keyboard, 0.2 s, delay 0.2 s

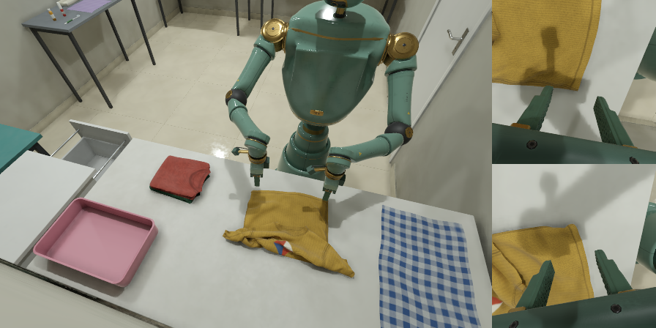R 20 841 604, 1 100 0, 9 0 100, 56. L 297 874 551, 1 100 0, 33 0 94, 56. Base. Camera 964, -3 78 63, 100 3 0

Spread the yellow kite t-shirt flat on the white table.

R> f27 w1 q1 L> d1 f18 w2 e1
